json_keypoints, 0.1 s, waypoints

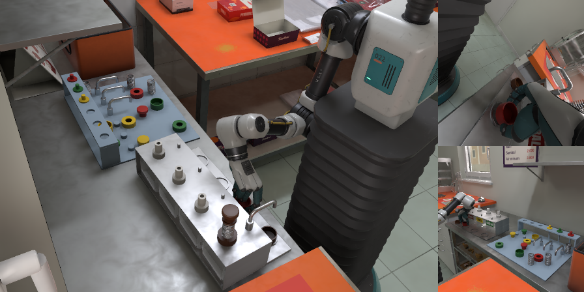R 400 -133 850, 21 0 -98, 3 100 1, 44, tips 15 16 124, 23 75 125, 6 75 125, -10 43 56, -22 42 51. Base. Camera 1085 408 1834, -54 -52 -67, -74 67 7
{"arm": {"points": [374.5, -133.4, 967.1, 398.7, -164.9, 849.5, 400.5, -101.4, 850.0], "thumb": [15.0, 16.2, 124.3], "index": [23.4, 74.6, 125.2], "middle": [5.8, 75.0, 125.2], "ring": [-9.9, 42.8, 55.9], "little": [-21.8, 41.8, 50.8]}, "base": [0.0, 0.0, 0.000]}

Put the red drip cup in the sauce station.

{"arm": {"points": [376.2, -130.0, 964.3, 398.0, -156.1, 846.6, 399.4, -106.4, 846.3], "thumb": [16.0, 30.1, 122.3], "index": [22.7, 67.8, 124.3], "middle": [6.5, 69.2, 124.1], "ring": [-10.3, 42.4, 55.9], "little": [-21.4, 41.8, 50.7]}, "base": [-0.4, 0.4, 0.000]}
